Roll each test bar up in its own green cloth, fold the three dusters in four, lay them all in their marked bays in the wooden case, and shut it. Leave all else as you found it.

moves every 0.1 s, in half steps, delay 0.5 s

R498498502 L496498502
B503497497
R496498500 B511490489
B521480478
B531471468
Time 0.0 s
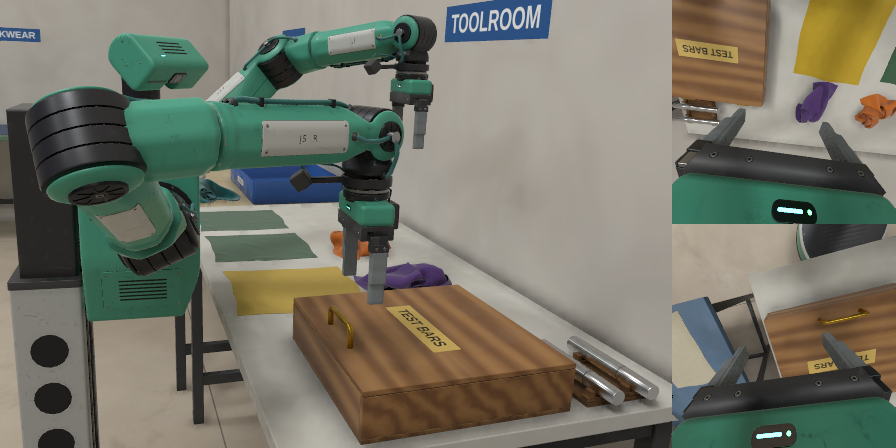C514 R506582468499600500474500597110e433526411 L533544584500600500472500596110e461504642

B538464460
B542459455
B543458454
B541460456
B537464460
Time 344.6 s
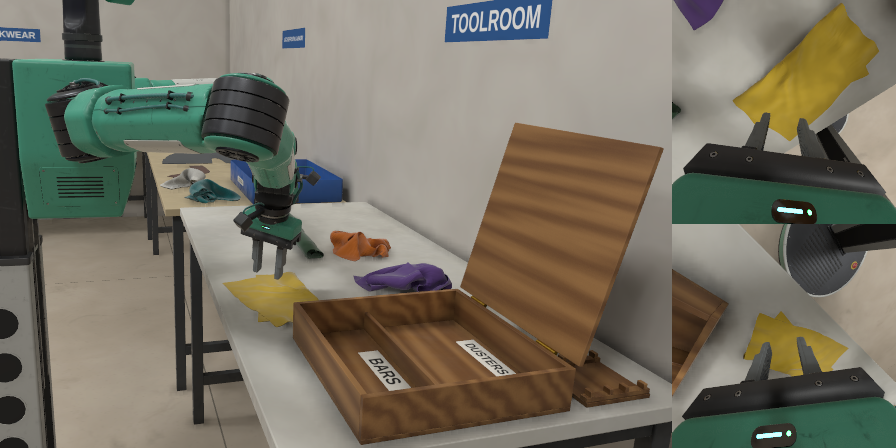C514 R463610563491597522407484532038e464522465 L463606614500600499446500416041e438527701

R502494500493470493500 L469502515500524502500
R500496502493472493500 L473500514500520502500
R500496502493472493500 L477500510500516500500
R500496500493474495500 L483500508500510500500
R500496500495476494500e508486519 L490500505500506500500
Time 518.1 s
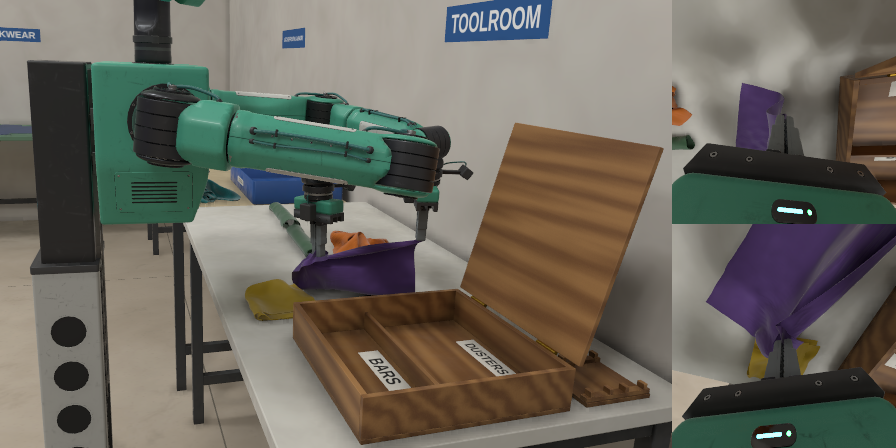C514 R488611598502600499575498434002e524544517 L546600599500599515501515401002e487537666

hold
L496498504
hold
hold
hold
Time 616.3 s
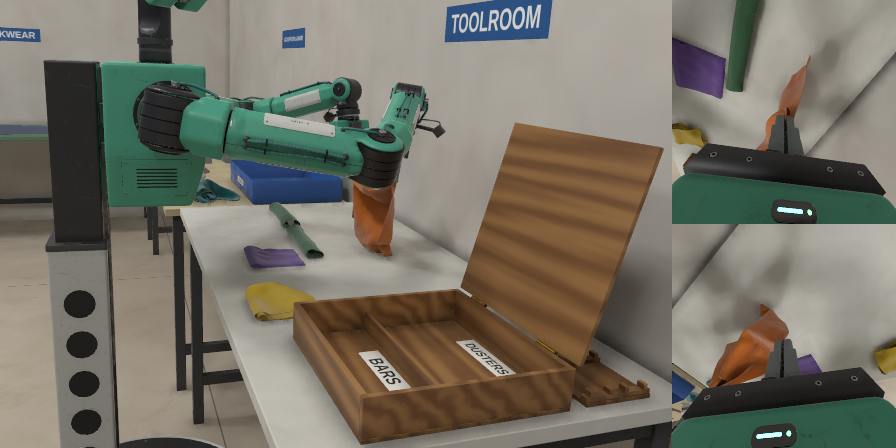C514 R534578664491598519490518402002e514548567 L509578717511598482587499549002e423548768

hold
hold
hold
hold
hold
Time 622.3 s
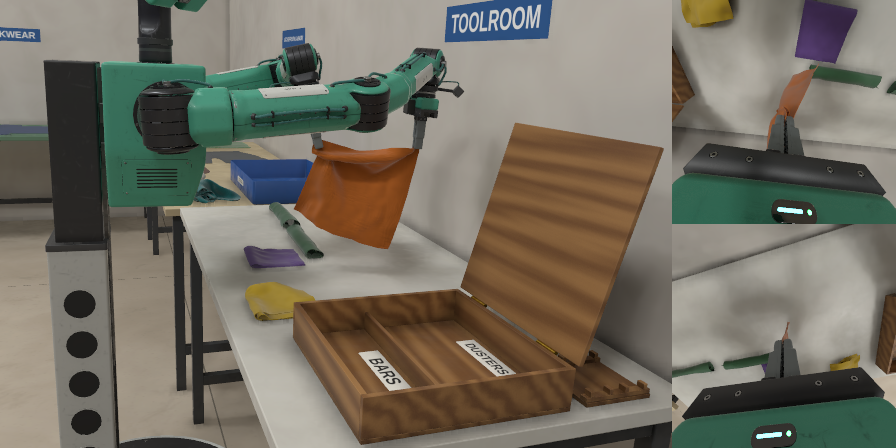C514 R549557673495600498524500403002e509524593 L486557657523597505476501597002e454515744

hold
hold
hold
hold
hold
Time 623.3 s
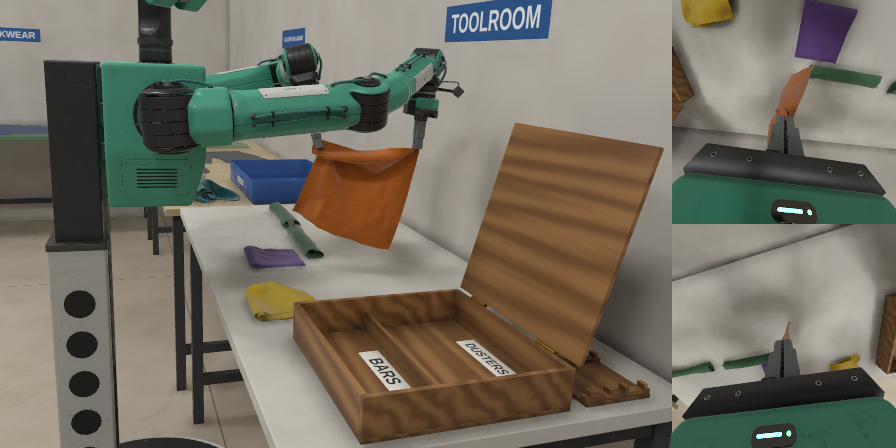C514 R549557673495600498524500403002e509524593 L486557657523597505476501597002e454515744

hold
hold
hold
hold
hold
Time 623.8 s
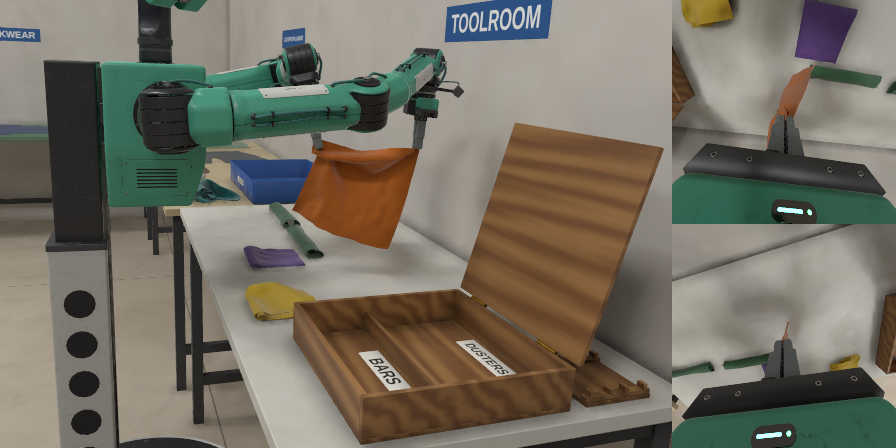C514 R549557673495600498524500403002e509524593 L486557657523597505476501597002e454515744

hold
L493498495
L491496493
L491496493
L491496495
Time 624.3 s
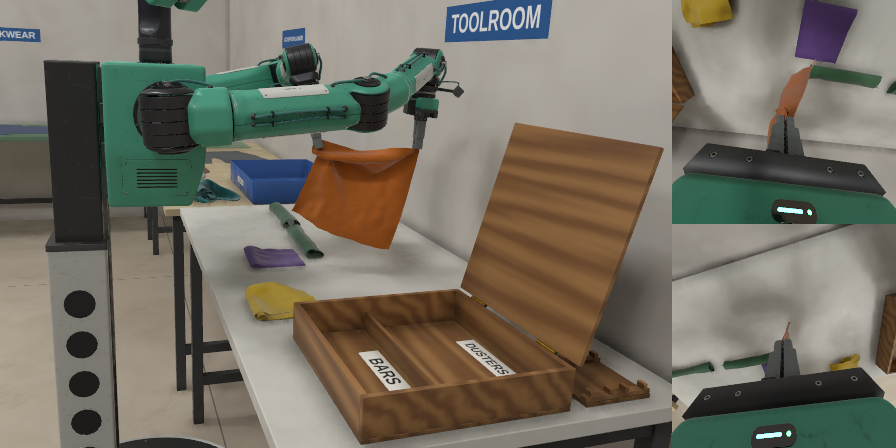C514 R549557673495600498524500403002e509524593 L486557657523597505476501597002e454515744

hold
hold
hold
L496498496
L491498495
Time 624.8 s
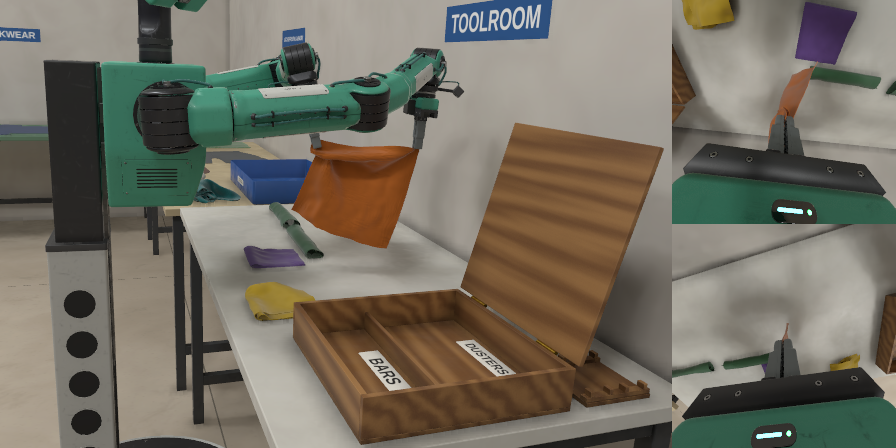C514 R549557673495600498524500403002e509524593 L485557656523597505476501597002e455515743

L490498495
L492498497
hold
L496500498
hold
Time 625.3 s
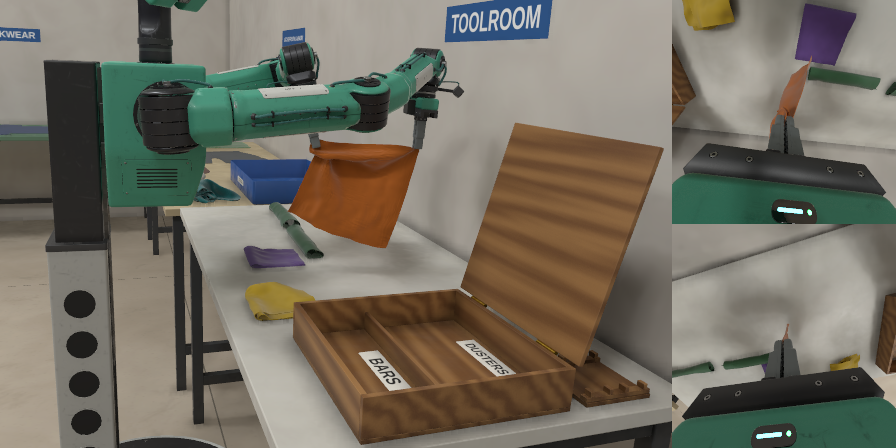C514 R549557673495600498524500403002e509524593 L484557656523597505475501597002e455514743

hold
L496498496
L491498495
L491498495
L492498497
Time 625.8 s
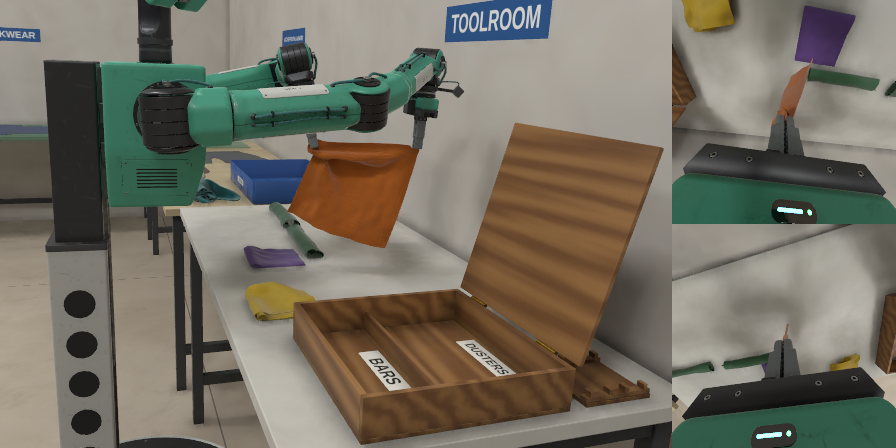C514 R549557673495600498524500403002e509524593 L483557656523597505476501597002e455514743

hold
hold
hold
hold
hold
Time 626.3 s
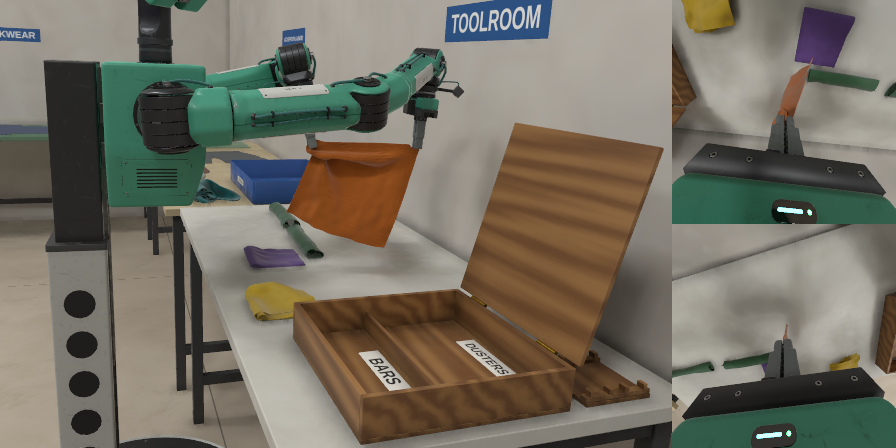C514 R549557673495600498524500403002e509524593 L482557656524597505475501597002e455514743

hold
hold
hold
hold
hold
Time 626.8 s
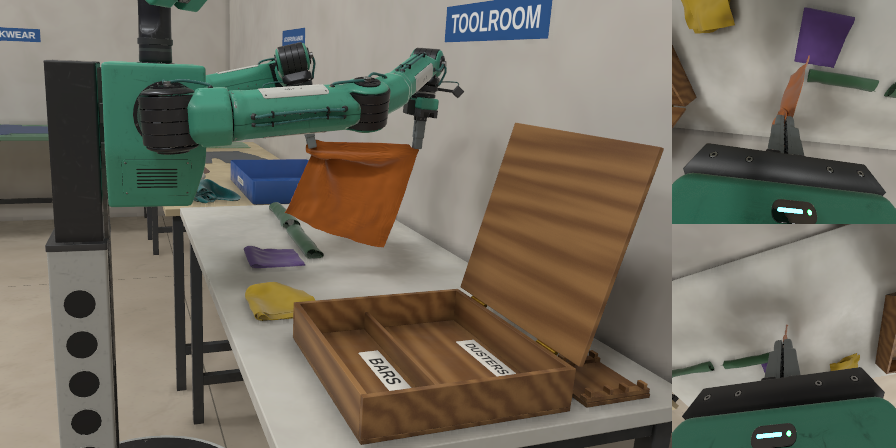C514 R549557673494600498524500403002e509524593 L482557656524597505475501597002e455514743

R509502485 L507504487
R518508472 L520510476
R521516462 L525516466
R520520458 L523520462
R515524461 L517526462
R509530465 L509534465
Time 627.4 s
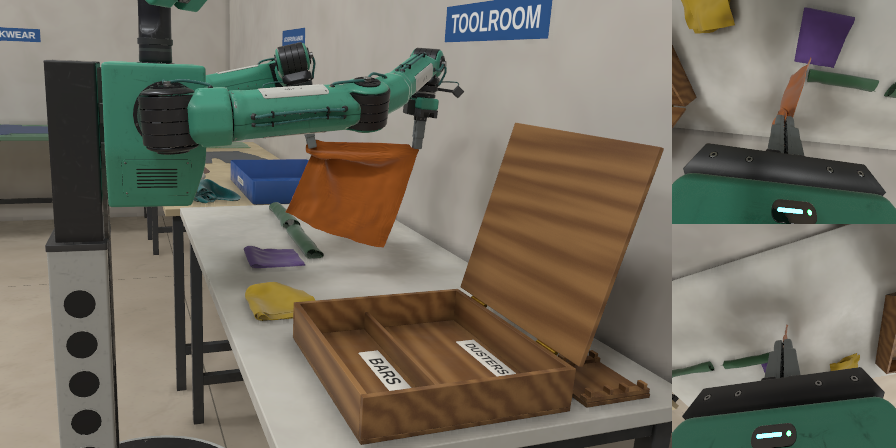C514 R549557673494600498524500403002e509524593 L482557656524597505475501597002e455514743

R503538468 L505540467
R505542467 L505542465
R509544461 L507542463
R508542457 L508542457
R510542453 L510542453
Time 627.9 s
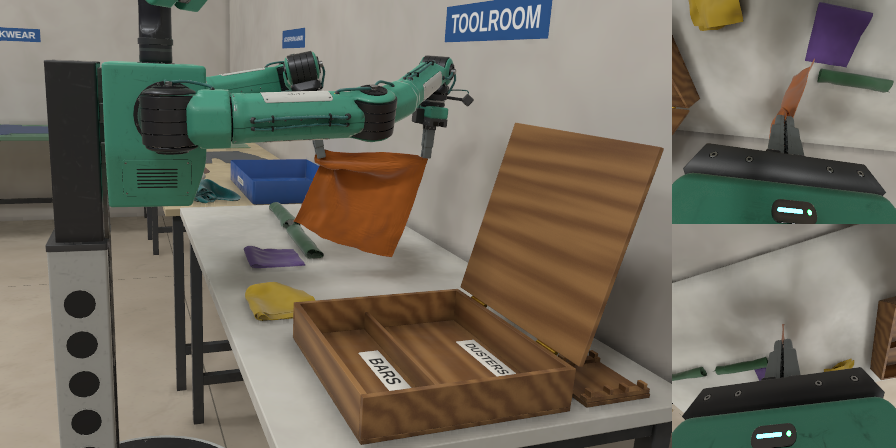C514 R554563664495600499524500403002e512528586 L488563647523597506475500597002e461516736

R510542451 L510544451
R509548449502500502500 L509546449502500500500e527522445
R511552447506500501500 L511552445506500501500e529516439
R513556443508500501500e501534440 L513556443508498503500e532522431
R513558441510500501500 L513558443510498503500
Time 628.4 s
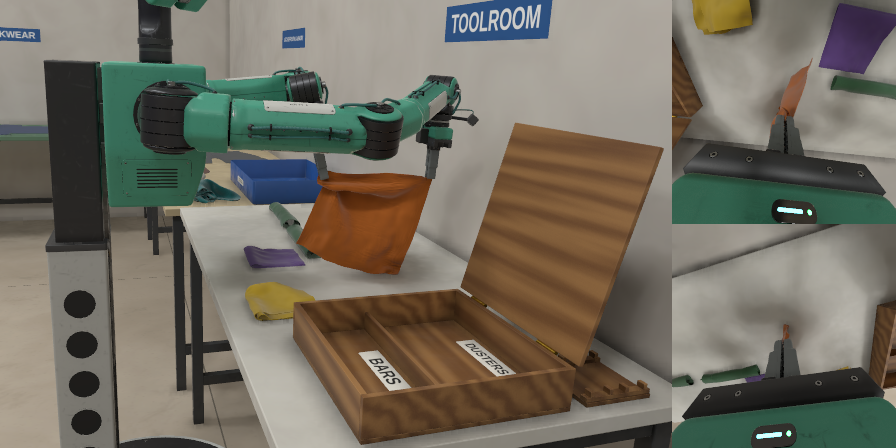C514 R556575654495600499524500403002e514536575 L491575637523597506476500597002e468523727

R513556443510500503500 L511556443510498501500
R511560443510500503500 L509558443508498501500
R511556445510500501500 L511558445508500501500
R511556445508500501500 L511558447508500501500
R511556447508500501500 L511556447508500501500
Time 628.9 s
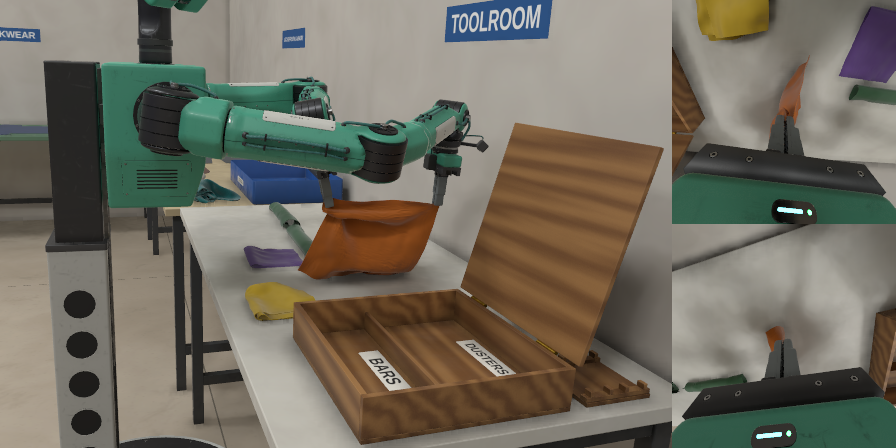C514 R560589639494600503524505403002e515545561 L494589623521597511475495597002e475528712

R511556447510500501500 L511556447508498503500
R511554447510500501500 L511554447508498503500
R511552447508500501500 L511552447508500501500e497526424
R513550447506500501500 L511552445506500499500e493526424
R511550445506500501500 L511550445504500500500e489532427
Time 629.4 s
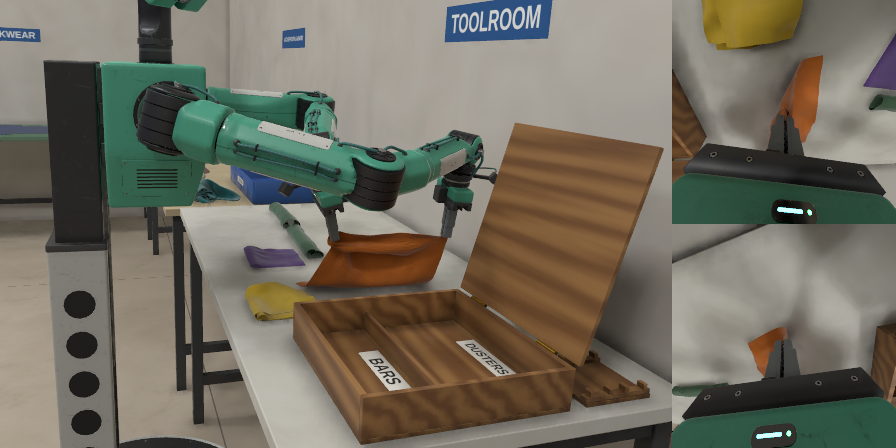C514 R564605624491599512524514404002e513555544 L498605608520596520474486596002e480537691

R510542451 L510542451504500502500e486538435
R508534459504500500500 L509534461e482566451
R504516480 L504518480e484562479
R499506492500502500500 L500506496
hold
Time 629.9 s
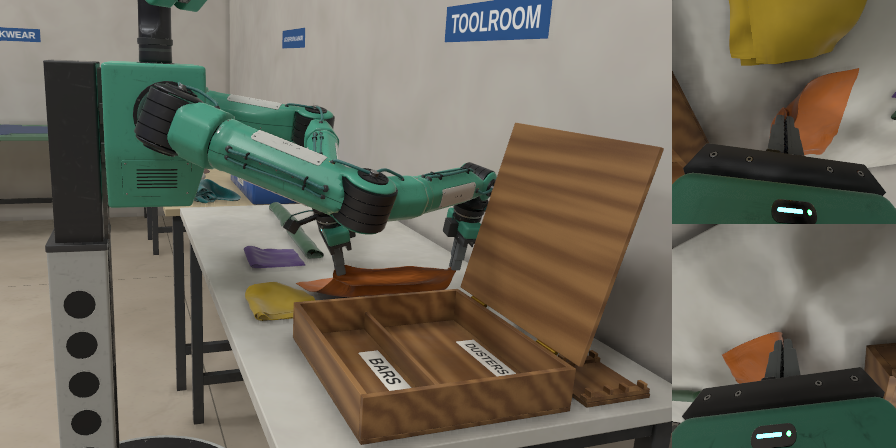C514 R568620609489597520524522405002e508563533 L502620593518595527473478594002e480545670

hold
L498498500502498500500
R500498498
L498498500500500500500
R498490504498500500500 L498496502500506502500
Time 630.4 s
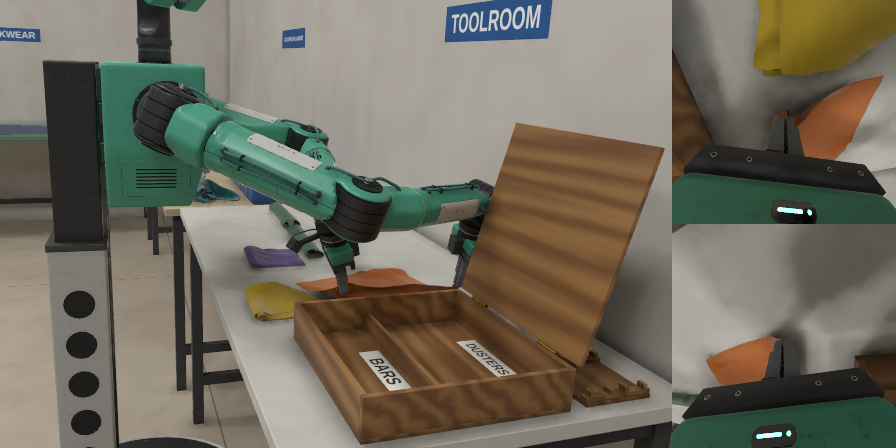C514 R569626603489597522523524406002e506566528 L503626586517594528474477594002e477556660

R495480512494500499500 L499492506500512504500
R494468523492500497500 L497488508500514504500
R491464529490500497500 L497488510498516504500
R489462531490500497500e517476529 L495486510499518506500
R489462531490500497500 L497486510501520508500
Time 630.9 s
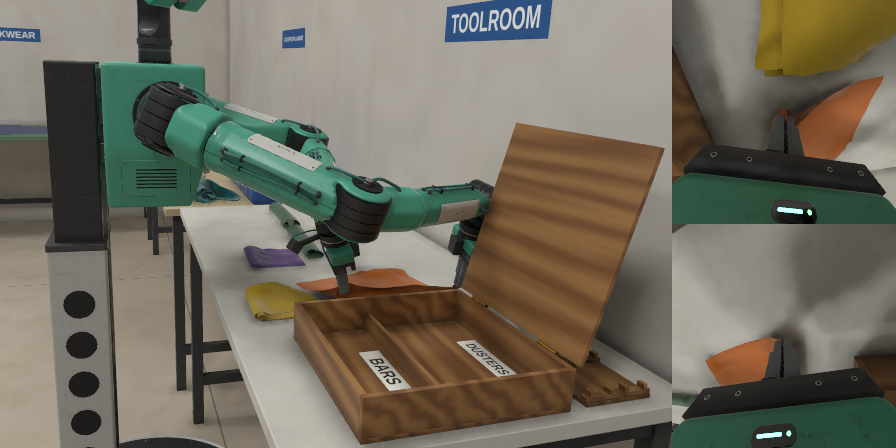C514 R569626603489597522523524406002e506566528 L503626586517594529474476594002e477556660

R489462531492500499500 L497486510501522506500
R489464533492500499500 L497486510501524506500
R491462535492500497500 L497484512499526508500
R489462537494498497500 L495484512499526508500
R489466533496500498500 L495484512501526508500
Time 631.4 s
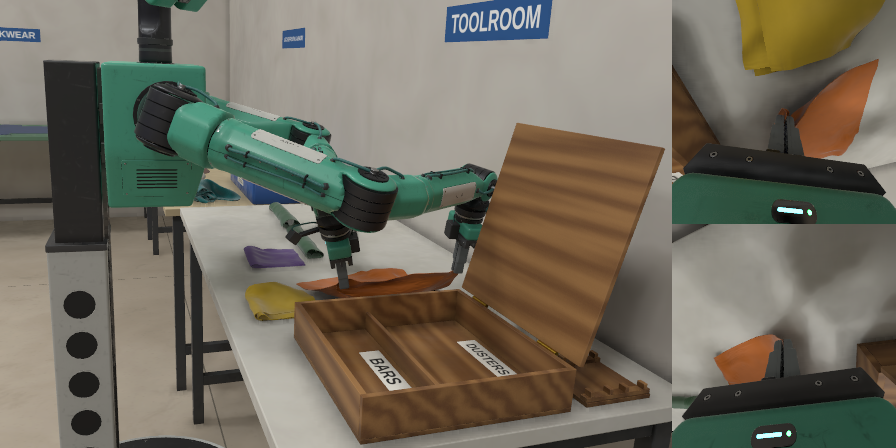C514 R568619608491599514524516404002e508562532 L503623588517595526489476596002e478555663

R492472525496500498500 L497484510501526508500
R495484514 L497484510499526508500
L495484510499526508500e504486520
R498496502500500500500 L493486511499526510500e504486518
L493486511501526508500
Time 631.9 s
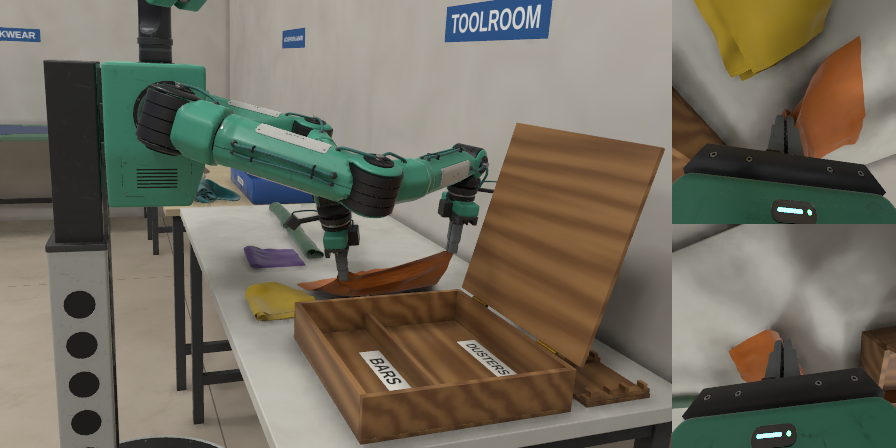C514 R566609617493599507524509403002e511557539 L503620591516596522513476596002e479552669

L495484512501526508500
L495484512501528506500
L495486512501530506500
L495484514501532506500
L495484514501534508500
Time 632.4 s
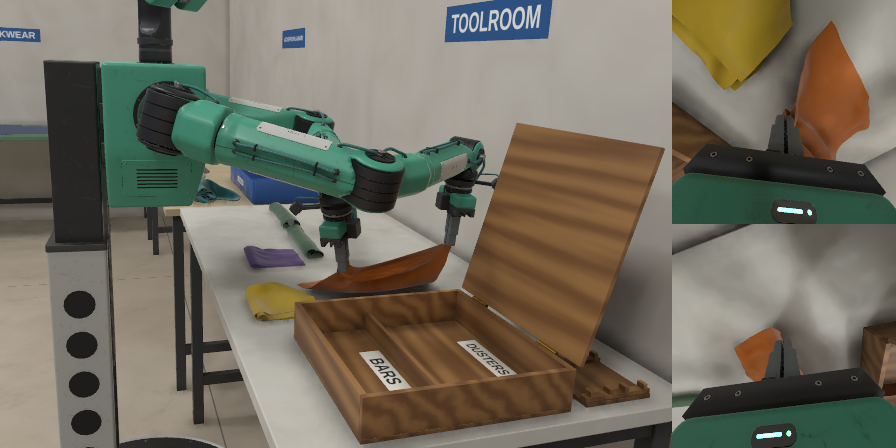C514 R565607620493600505524507403002e512555542 L503616593514597518538478590002e480548674

L495484514501536508500
L495484514501536506500
R498498500 L495484516501534506500
L493484515501534508500e500486522
L495484514501534508500e500486520
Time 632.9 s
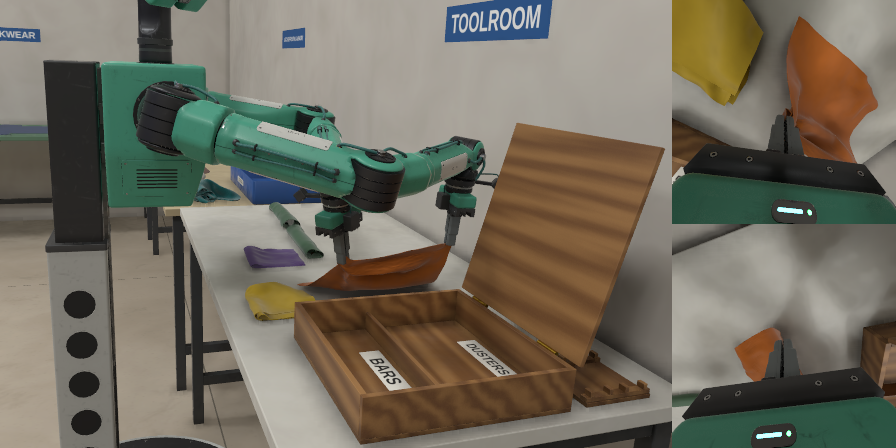C514 R565607620493600506524507403002e512555542 L503613597513598515562480576002e480546679

L495486514501532506500e500490518
L493486513501528506500e499492516
L495488510500526504500
L495488510500524504500
L495490509500520504500
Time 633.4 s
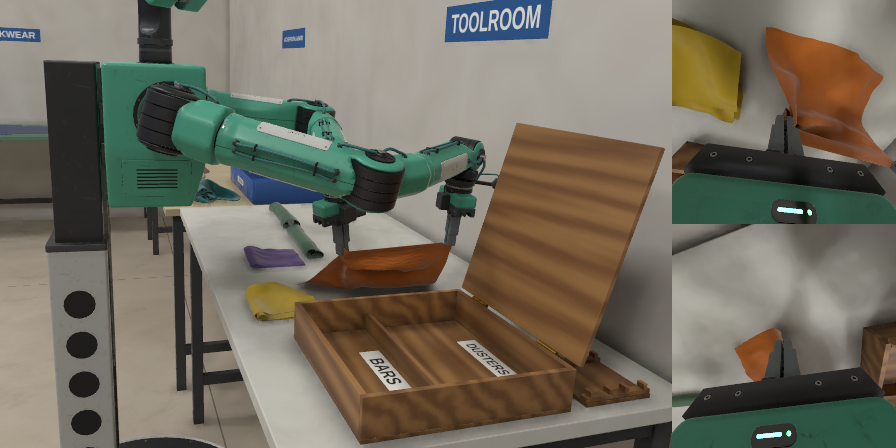C514 R565607620493600506524507403002e512555542 L502609600511599512584485552002e481542684

L495492507500516504500
hold
hold
L496498500
hold
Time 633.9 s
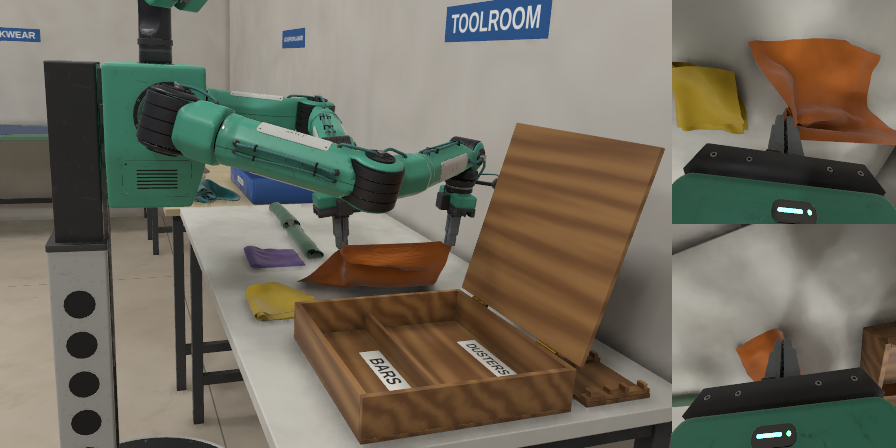C514 R565607619493600506524507403002e512555542 L502606603509599510595489529002e480540689

L496500500
R499508494502500500500 L497510494500494500500
R503520486504500500500 L501524486500486502500
R504530478506500499500 L504536478500480502500
R504534476506500501500 L506542473500476502500
R502536476506500501500 L506544473500472500500
R502534476506500501500e493514485 L506544475500472500500
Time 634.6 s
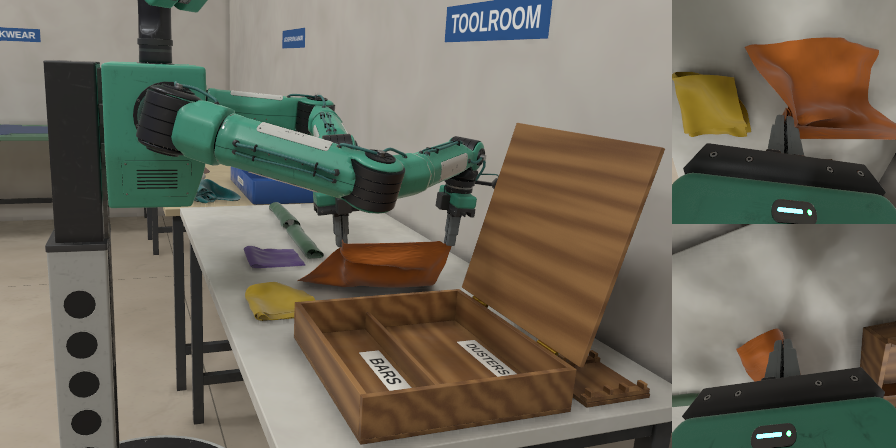C514 R565607619493600506524507403002e512555542 L502606604508599510596490525002e480539689

R502536474506500501500e490512481 L504548476498472502500
R502536474508500499500 L506550477494472503500
R502536474508500501500 L506550477494472503500
R502532478506500501500 L506548479494472503500
R500528482506500501500 L503538484494476503500
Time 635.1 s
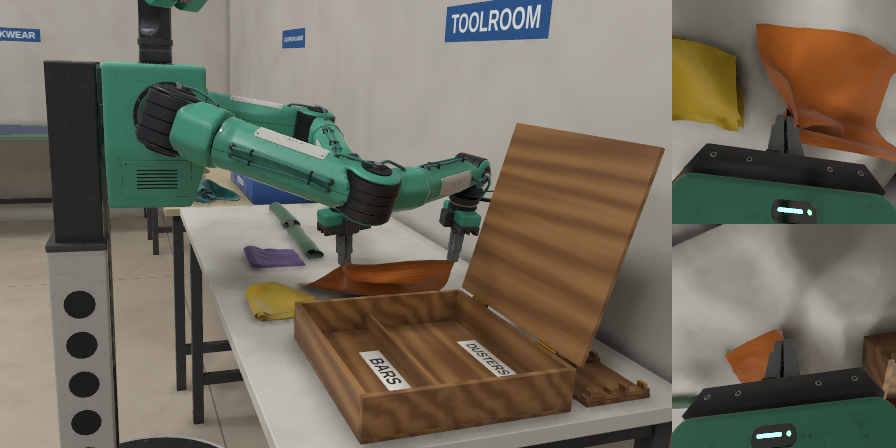C514 R566616613491599511524513404002e510560537 L504616598505599512589491544002e480546682

R501520486 L501526490496484500510e495518488
R499508494 L499514494498492500505e497506492
L500504500498496500505
L498498502
hold
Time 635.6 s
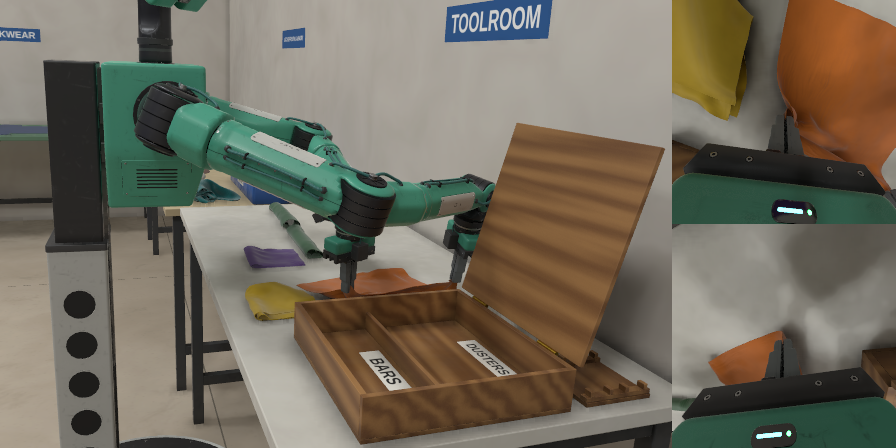C514 R568626606490598517524519405002e507564531 L506630591499600509576495565002e478556674

hold
hold
hold
hold
hold
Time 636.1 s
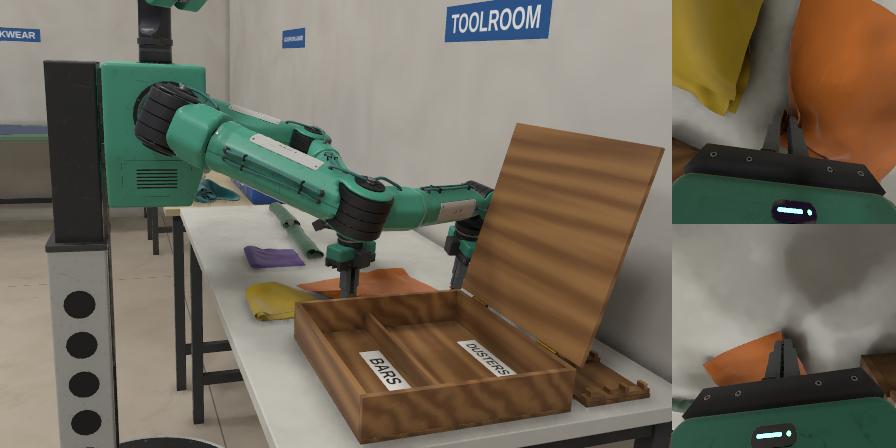C514 R568628605490598519524521405002e506565530 L506632590498600507572497570011e478558673

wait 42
L498498502500500500505
hold
hold
hold
hold
hold
hold
hold
R496496504 L496498502
hold
hold
R498498502 L498498502
hold
hold
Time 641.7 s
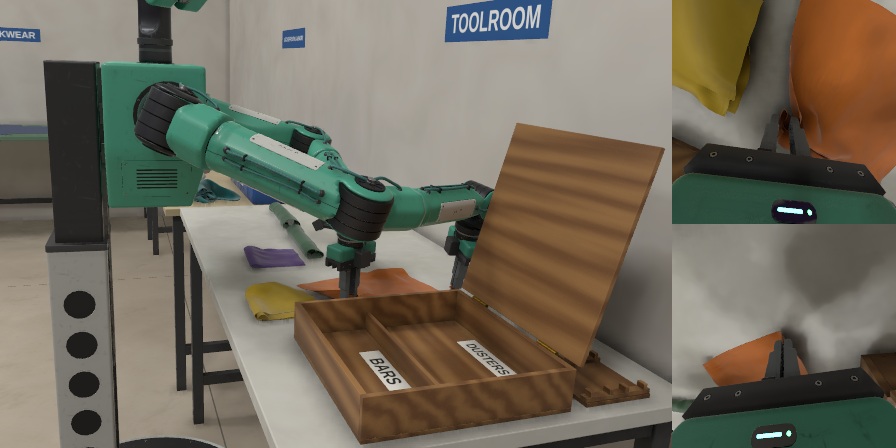C514 R568628605490598519524521405002e506565530 L506632590498600507572497570016e478558673

L498492502
L498488500
L500488498
L500490498500500500497
L498492496
L495496494
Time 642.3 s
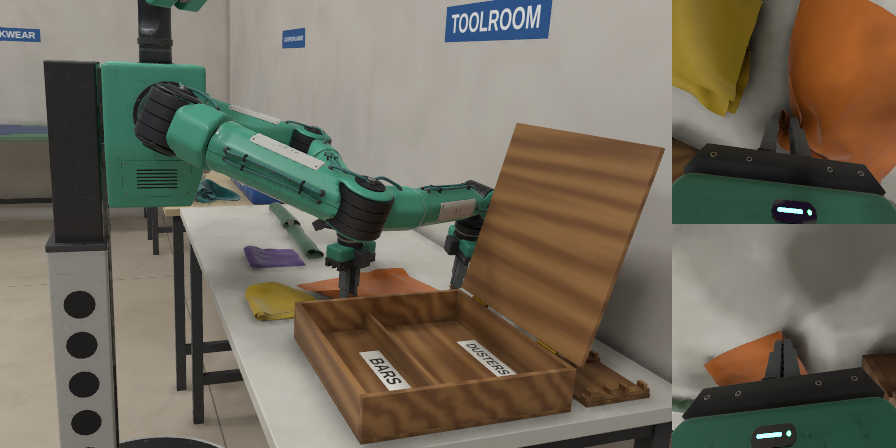C514 R568628606490598518524521405002e507565531 L506632590498600507572497570016e478558673

L493498493
L493498493500500500497
L493498493500500498508
L493498495
L496502498500500500500
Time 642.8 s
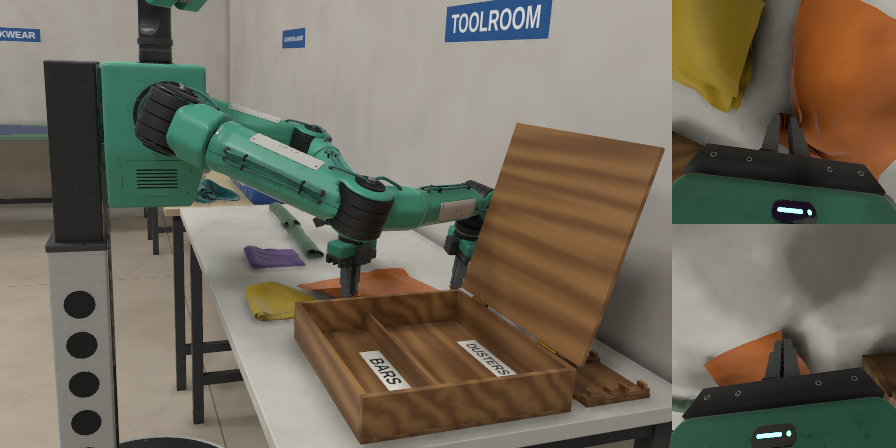C514 R568628606490598519524521405002e507565531 L506630589498600507572497570013e478557673

L498504502
L498506502
L496508502
L496508502
L496506502
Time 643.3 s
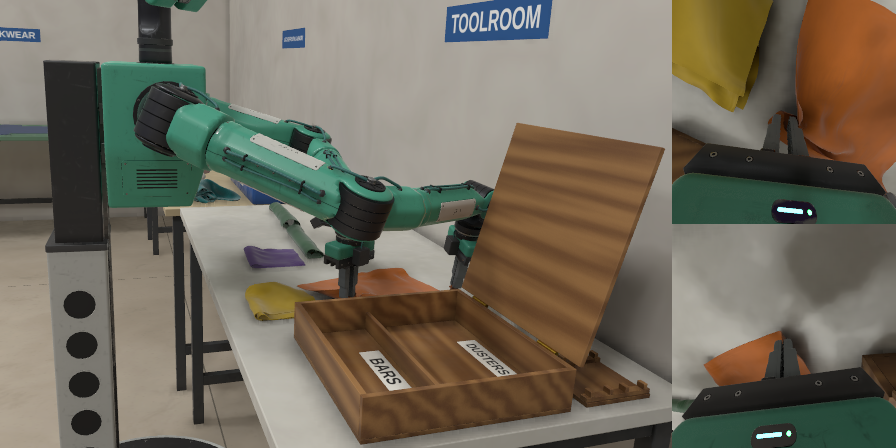C514 R568628605490598519524521405002e507565531 L505630587498600507572496570011e478557671

hold
L498500502
hold
hold
L496490498500500500504
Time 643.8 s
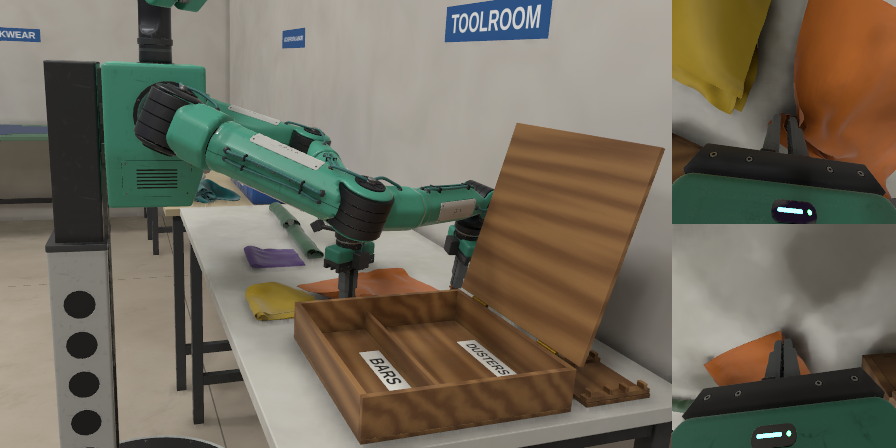C514 R568628606490598519524521405002e507565531 L505633588498600507572497570011e478559671

L494484497500500500507
L491482495
L491484495500500500507
L491488493
L489492493500500500508
L487496491
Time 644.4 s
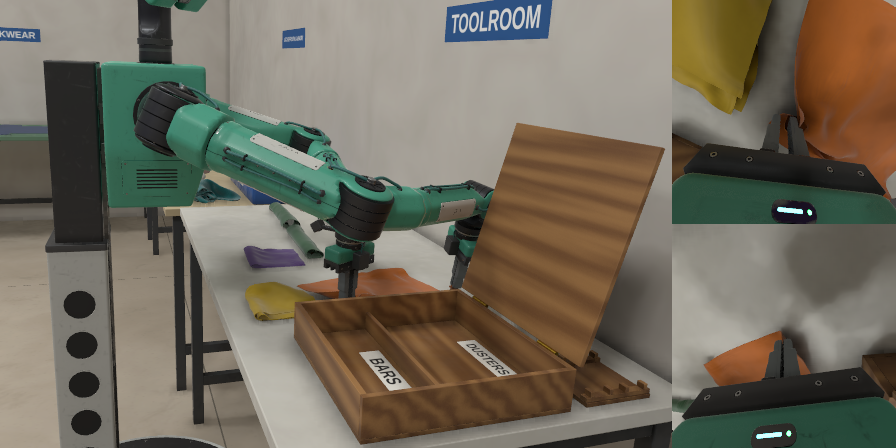C514 R568628606490598518524520405002e507565531 L505632587498600507572497570018e478559671

L487496491500500498507
L489498493
L491498495
L494498497
hold
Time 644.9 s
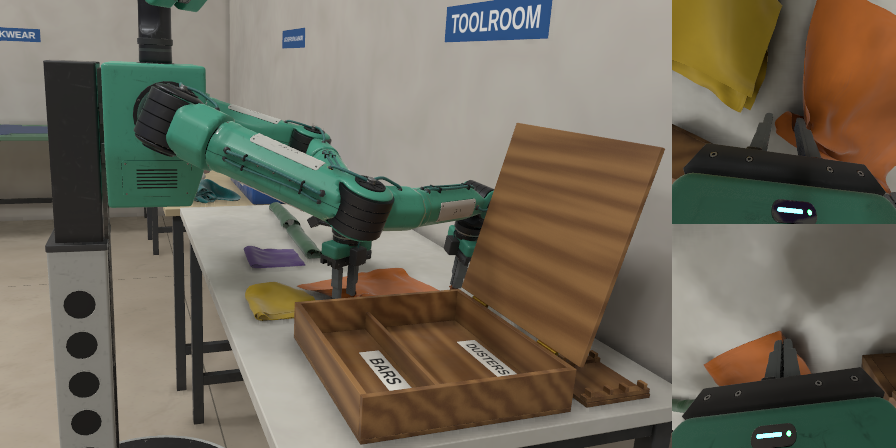C514 R568628605490598519524521405002e507565531 L503629585498600507572497570033e478558670

hold
hold
L501500494498490498497
L507504487498480496494
L512506481497474494500e496502480
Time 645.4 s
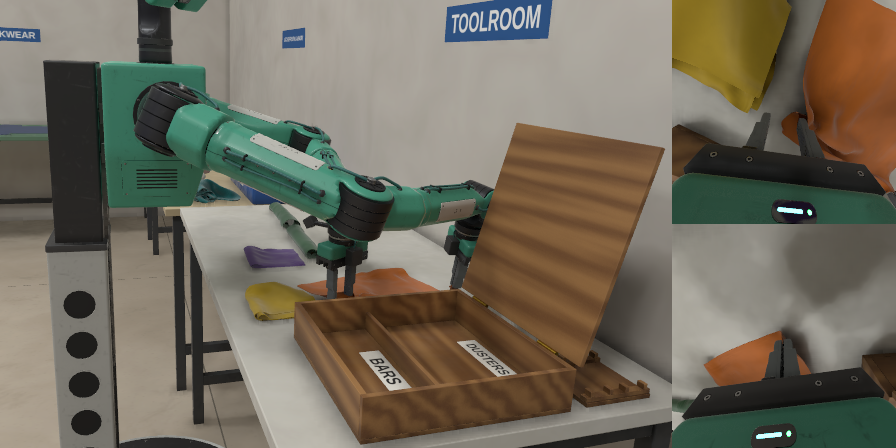C514 R568628605490598519524521405002e507565531 L501629583498600507572496570040e478558668

L512508481497472494497
L511508483497476494500
L507510487498482496500
L504512496
L498514500500498498500
L498512502
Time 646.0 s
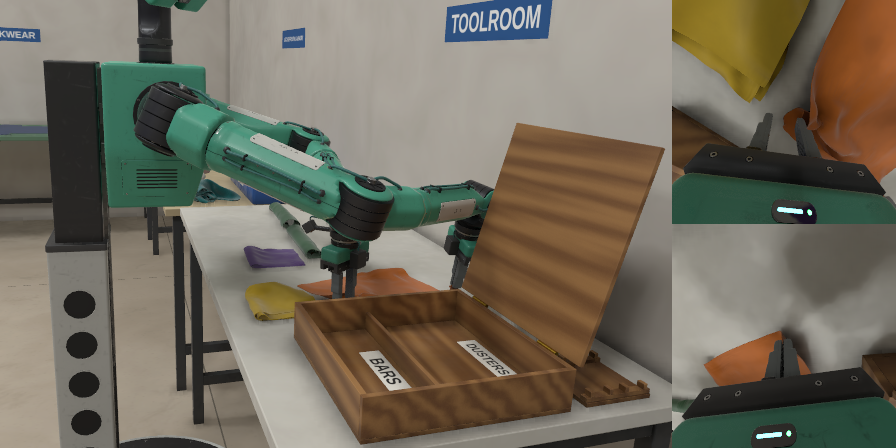C514 R568628606490598519524520405002e507565531 L504631580500600505560495580031e477558666

L498510500
L496506500
hold
hold
L498498502
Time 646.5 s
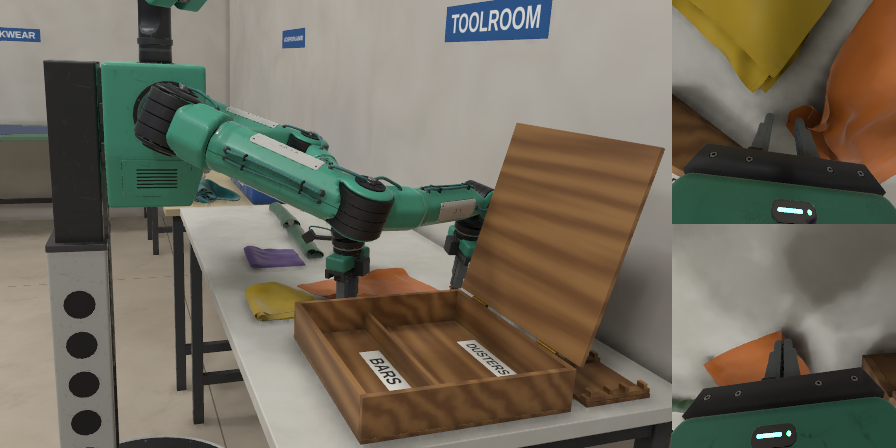C514 R568628606490598518524520405002e507565531 L505634578502600505551495586031e476561663

hold
L498500502
L498504502
L498504500
L496504500
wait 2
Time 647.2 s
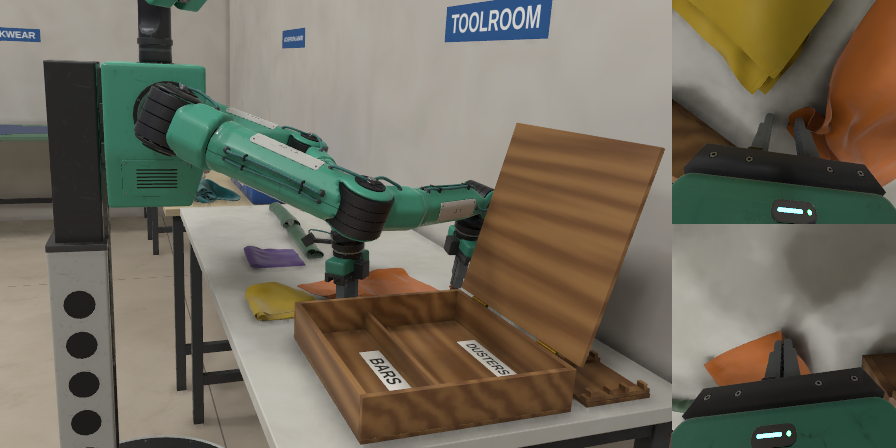C514 R568628606490598519524521405002e507565531 L505636578502600505551495586031e476562663

L498502504500500500496
L499502506500500500491
L501500508
L503500508500500500496
L503500508
L501500506500500500497
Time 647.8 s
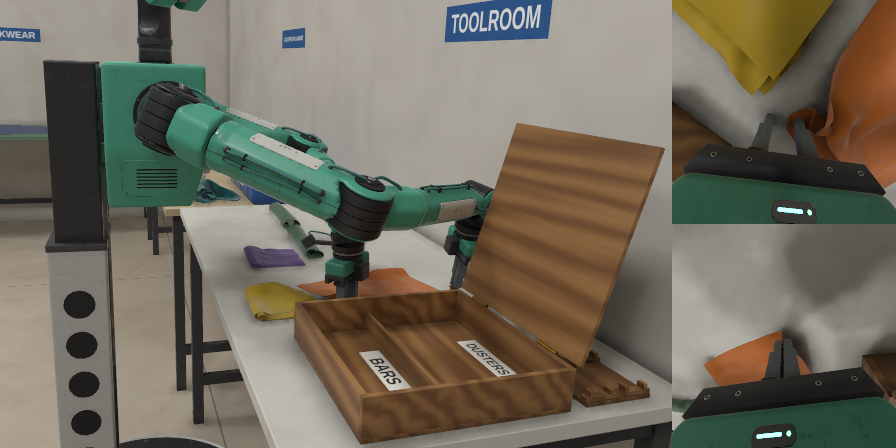C514 R568628606490598518524520405002e507565531 L505637578502600505551495586031e476562662

L501500506
L501500506500500500496
L501500508
L501500506500500500497
L501500506
